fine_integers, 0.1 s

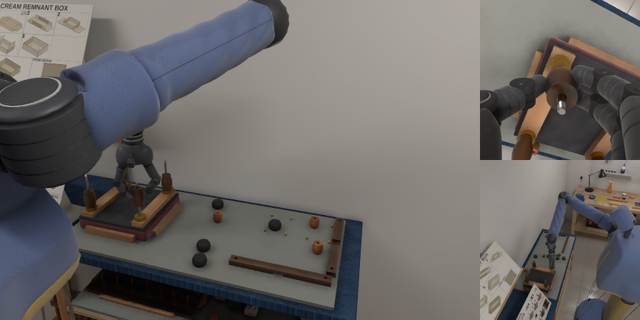R 603 -28 178, 0 2 -100, -34 94 2, 27, tips 0 -26 176, 15 23 177, -15 25 178. Base. Camera -352 -666 801, 87 27 -41, 30 -95 1
60296,-2839,17846,-5468,30889,297,2689,0,-2582,17571,1517,2261,17739,-1517,2454,17768,0,0,0

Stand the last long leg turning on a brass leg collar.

60239,-2855,14921,-5455,30844,325,1198,0,-1637,17276,1517,1781,17610,-1517,1638,17478,-1,-1,-3
